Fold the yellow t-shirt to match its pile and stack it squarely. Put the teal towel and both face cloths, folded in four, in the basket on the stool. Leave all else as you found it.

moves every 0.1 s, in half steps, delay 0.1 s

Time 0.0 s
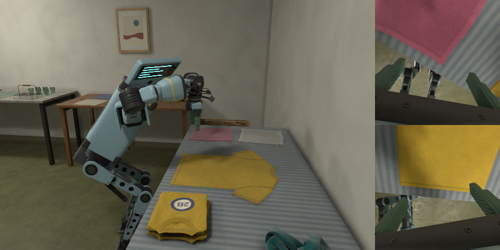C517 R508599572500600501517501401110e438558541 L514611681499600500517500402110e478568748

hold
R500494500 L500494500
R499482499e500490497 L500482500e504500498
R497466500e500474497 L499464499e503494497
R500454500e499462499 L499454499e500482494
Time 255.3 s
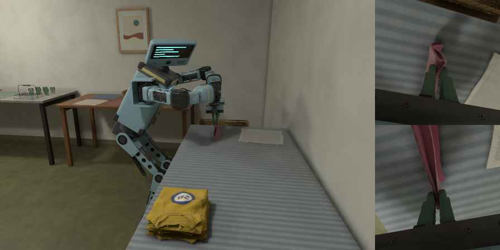C517 R543627669510600499598490484008e487572611 L552627726510599498598490484008e537555802

R477520504498500490500 L476520505498500490500
R477520504498500487500 L477520504498500490500e499494501
R476520502498500487500 L475520504498500490500
R475522504497500489500 L473520502498500487500
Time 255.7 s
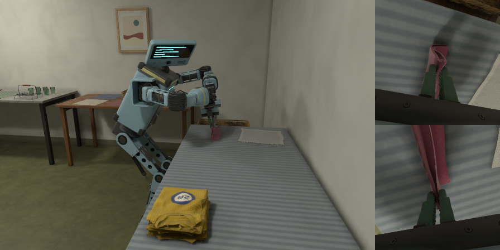C517 R538631670518598497597482484008e483574608 L547632727518598497597482484008e537555803

R475522504498500490500 L475522504498500487500
R475522504498500490500 L473524505498500490500
R475524504498500490500 L473524505498500490500
R475524504498500487500 L475524504498500490500
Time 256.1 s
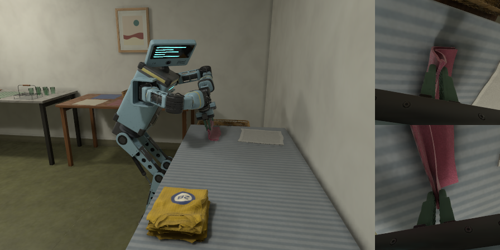C517 R532636671526597496595474484008e480577606 L541637728526596496595474485008e537555802

R473524505498500487500 L475524504498500490500
R473522505498500490500e490508493 L475522504500500489500
R475522504498500490500 L475522504500500489500e501500482
R477520504498500490500 L475520504498500490500e501500484
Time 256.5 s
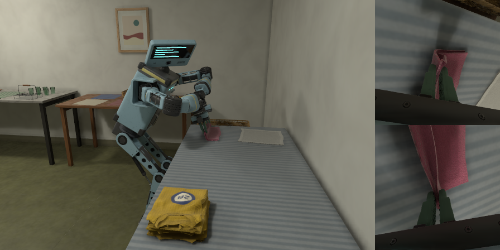C517 R526641672534594495593466485008e478579604 L536642729534594495593466485008e537557799

R479518502500500492500 L477516504498500490500
R479518502498500493500 L479518505500500492500
R477518504497500492500 L480518503498500493500
R477520504498500493500 L477520504498500493500
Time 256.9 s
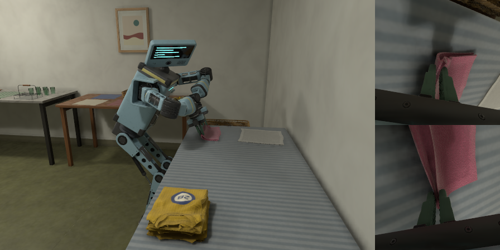C517 R521645673539592494590460485008e476583604 L531646729540592494590460485008e538559796

R477520504500500494500 L475520504
R477520504 L476520505500500497500
R484514502 L486514503
hold
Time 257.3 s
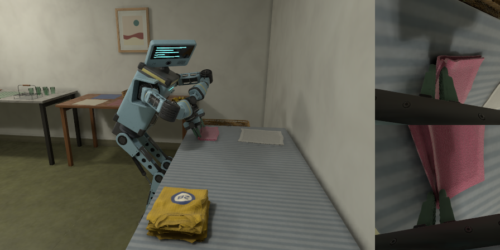C517 R517649673542591494589458485008e474586603 L526649730542591493589457486008e538563793

hold
hold
R499498501500500503496 L497500500500500503496
R496498502500500506507 L494498500502500507507
R494498500500500506500 L494498500502500507500
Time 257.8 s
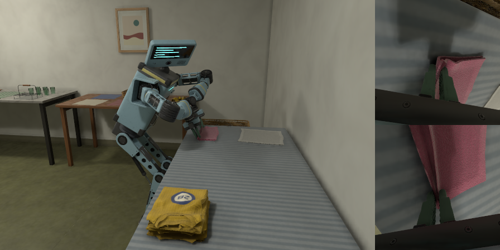C517 R517649674540591494590459485007e475586603 L526649730541591493590459486011e538562793

R494498500502500507513 L496498502502500507507
R494498500502500507500 L496498502502500507500
R496498502502500507508 L494496500500500506508
R496498502502500507500 L494498500500500506500
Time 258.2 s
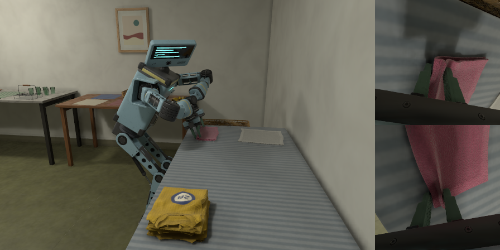C517 R515649674536593494592464485029e475585603 L525649731536593494592464485029e538562795

R493498502502500507500 L494498500502500507500
R487498502500500508500 L489498503502500510500
R483498503500500511500 L483498503502500513500
R480498503502500513500 L480498503502500513500
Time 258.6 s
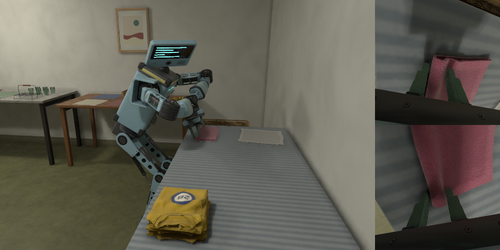C517 R513648674530595495594470485030e475584603 L523648731530595495594470485030e538562796

R480498503502500513500 L482498502502500513500
R480498503502500513500 L479500502502500513500
R480498503502500513500 L480500503502500513500e500496506
R482498502502500513500 L480498503502500513500
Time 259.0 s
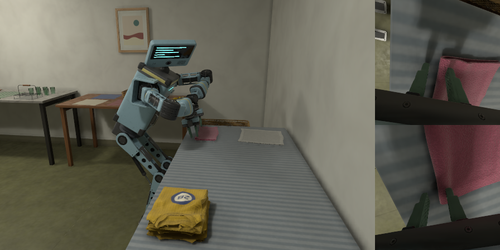C517 R509648675521598497597479484030e475583604 L518648731520598497597480484030e538562797

R482500502503500511500 L482498502502500510500
R487500502502500507500 L487500502502500507500
hold
hold
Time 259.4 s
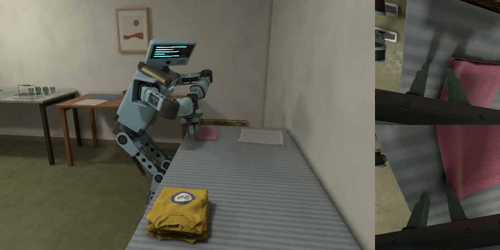C517 R506647675514599498598486484030e475582603 L515648732514599498598486484030e538562798

hold
R501494499500500503500 L501486499500504503504
R501486499502500504500 L503470500502508507509
R500480500502500504500 L504462498503510508500
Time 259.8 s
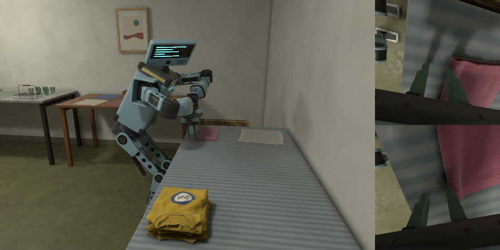C517 R506646675513599498598487484030e475582603 L515646732512599498598488482039e538561799

R500480500502500504500 L506464497503512508503
R501480499500500506500 L505470494503516506500
R503478497500500506500 L508474491502520504503
R504478496500500506500 L508476491500524503500
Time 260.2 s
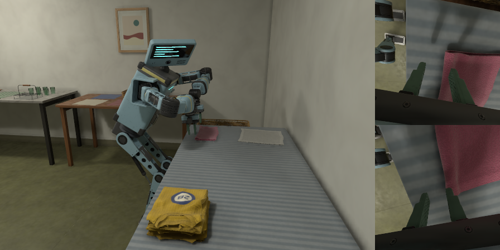C517 R506642675509600499598491484030e475579603 L516638731507600499596493472046e537557801

R505478494502500504500 L508476488501526501503
R507478490502500504500 L509478484503528503500
R507478484 L511480483503530503503
R509478478500500503500 L512480481501530501500
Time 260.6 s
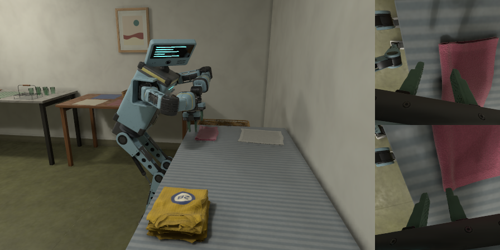C517 R507637673506600499599494484030e474577602 L518633728504600499588496453052e537555800

R512478476500500503500 L512482478500530503504
R515478470500500506500 L513484477500530503500
R514480467 L513486477503530503503
R516480466500500503500 L513490477503532503500
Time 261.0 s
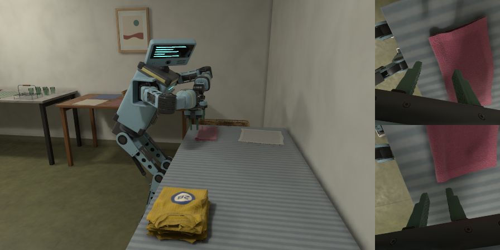C517 R510632667503600500599497484030e470574600 L521629724502600499575498434059e537555797

R514480464502500504500 L512494476501532501504
R516482468 L513496477501532501500e498498479
R516486471501500501500e486488495 L513498477501532501503
R515486475504500501500 L513500477500532500500
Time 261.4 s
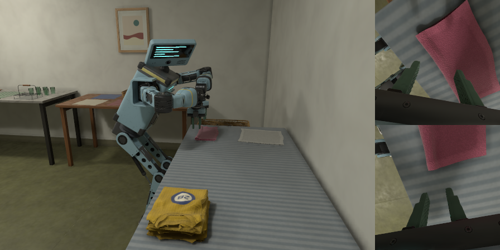C517 R514628659500600501599500484030e466572598 L524628718500600501554500416065e537555792

R515486478506500500500 L513500477500532500503
R513490480507500498500 L513504477500532500500
R515488481507500498500 L515500475500530500503
R515490481507500498500 L513500477500530500500
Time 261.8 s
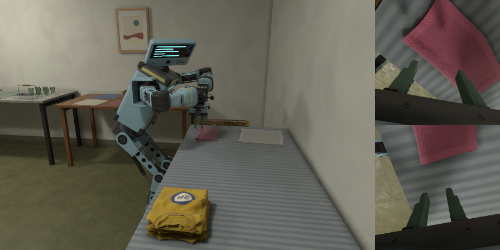C517 R517625655501600505599500484030e462571597 L527628713500600500534500406071e536557788

R515490484507500498500 L512500478500530500500
R515492484507500498500 L512502478499528499500
R515492484506500500500 L513502477499526499505
R514494485506500500500 L512502478500526500500
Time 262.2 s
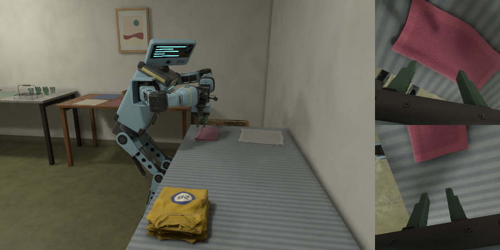C517 R520623651502599511599500484030e460571596 L530629708500600500513500401076e536559784

R512494487507500498500 L511502480500526500500
R511496488506500500500 L512502481500524500500
R512496490506500500500 L511502483500522500504
R512496493504500498500 L509504484500520500500
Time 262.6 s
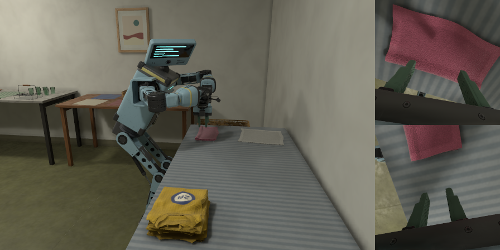C517 R523622649502599515599500484030e459571596 L532629704500600500494500400080e535561780

R510496493504500498500 L508504486500518500500
L504500490
R501500499
hold
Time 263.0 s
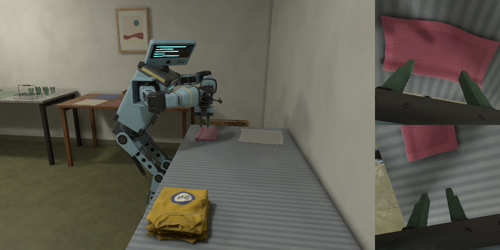C517 R525622647503598518599500484030e458571596 L533629701500600500484500401080e535562778

hold
Re503510500 L501524499
L501550499
L499560499
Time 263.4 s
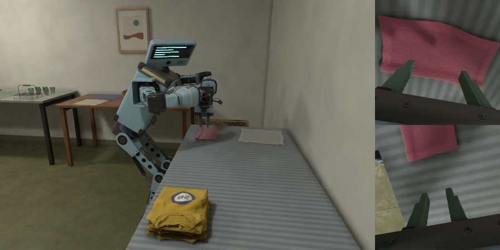C517 R525622647502598517599500484030e459573596 L533635701499600500484500401080e535566777

L500554497
L499558499
L499554499
L499538499
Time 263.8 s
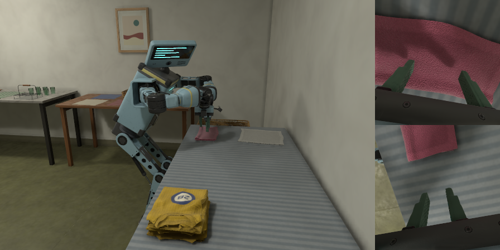C517 R525622647503598517599500484030e459573596 L533647700499600500484500401080e535573776

L500522500
L500514500
L500514500
hold
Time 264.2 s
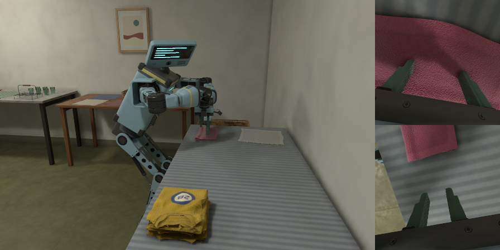C517 R525621648503598517599500484030e459573596 L533650700500600500484500401080e535575775

hold
hold
L500508500500502500492
hold
L499508501500500500500
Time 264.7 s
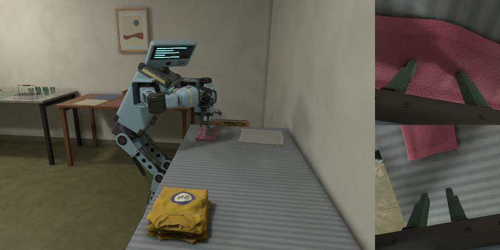C517 R525622648503598517599500484030e459573596 L533650700500600500484500401073e535575775

hold
L499508501500500500493
hold
L500508500501500501492
hold
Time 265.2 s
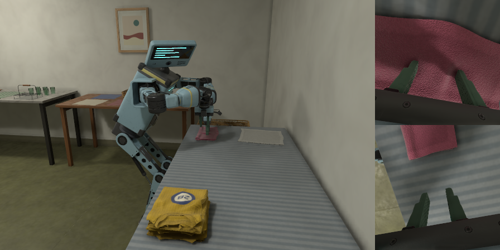C517 R525622648503598517599500484030e459573596 L533650700500600500484500401062e535575775

L500508500500500500492
hold
L500508503500500500492
hold
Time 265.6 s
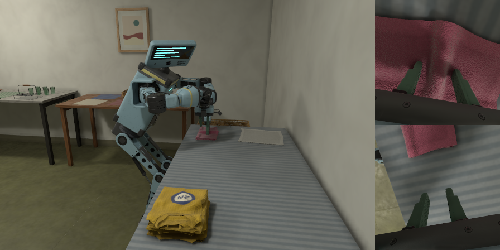C517 R525622648503598517599500484030e459573596 L533650700500600500484500401048e535575775

L500508503500500500493
hold
L500508500501500501492
hold
